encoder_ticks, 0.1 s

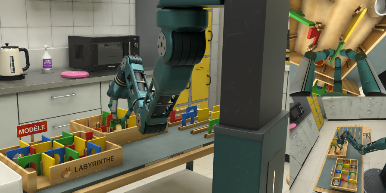R joints 38 35 99 15 -93 164, 506 -289 92, 6 -1 -100, -96 27 -6, 18, tips 0 -22 152, 13 8 152, -13 8 151. Torso joints 586. Base. Camera -377 865 486, 54 -82 -20, -83 -55 0
2477,2445,3177,2220,991,3919,18,0,-22,152,13,8,152,-13,8,151,586,0,0,2048

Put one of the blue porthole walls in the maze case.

2491,2482,3191,2231,940,3923,35,0,-26,152,22,13,152,-21,13,152,586,0,0,2048
